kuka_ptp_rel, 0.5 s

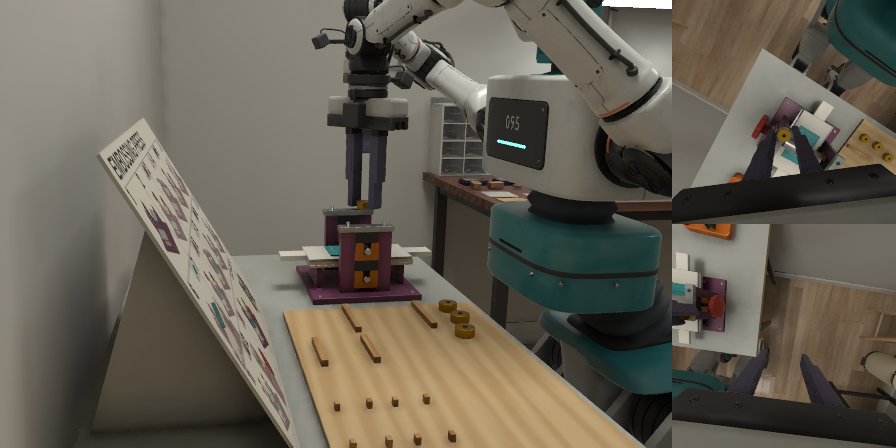R joints 152 70 -118 118 -57 108 -132, 313 -325 993, 0 0 -100, 1 -100 0, 60. L joints 137 -8 -113 86 -39 72 115, 354 -96 925, 0 0 -100, -64 76 0, 31. Torso joints 219. Base. Camera 602 976 1122, -18 -96 -21, -98 18 2

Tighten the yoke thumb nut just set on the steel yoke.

L: PTP_REL {A1 4.06, A2 -1.95, A3 -4.16, A4 -0.02, A5 6.04, A6 -2.49, A7 22.72}
L: GRIP(0.0)
